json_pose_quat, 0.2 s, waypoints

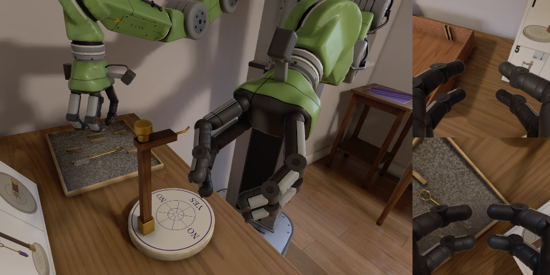R 584 -185 143, 3 3 -100, 88 47 4, 14, tips 18 -16 130, 18 14 130, -18 14 130, -18 -14 130. L 701 198 262, 84 0 -54, 0 -100 0, 36, tips 18 26 146, 18 -26 147, -18 -26 147, -18 26 147. Camera 882 277 430, -74 -45 -49, -56 82 10
{"right": {"position": [0.584, -0.185, 0.143], "rotation": [0.006, 0.513, 0.858, 0.022], "gripper": 0.014, "thumb": [0.018, -0.016, 0.130], "index": [0.018, 0.014, 0.130], "middle": [-0.018, 0.014, 0.130], "ring": [-0.018, -0.014, 0.130]}, "left": {"position": [0.701, 0.198, 0.262], "rotation": [0.001, 0.877, -0.001, 0.480], "gripper": 0.036, "thumb": [0.018, 0.026, 0.146], "index": [0.018, -0.026, 0.147], "middle": [-0.018, -0.026, 0.147], "ring": [-0.018, 0.026, 0.147]}}

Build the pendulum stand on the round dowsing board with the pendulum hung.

{"right": {"position": [0.565, -0.203, 0.117], "rotation": [-0.008, 0.427, 0.904, 0.008], "thumb": [0.018, -0.015, 0.130], "index": [0.018, 0.016, 0.131], "middle": [-0.018, 0.016, 0.131], "ring": [-0.018, -0.016, 0.131]}, "left": {"thumb": [0.018, 0.027, 0.147]}}
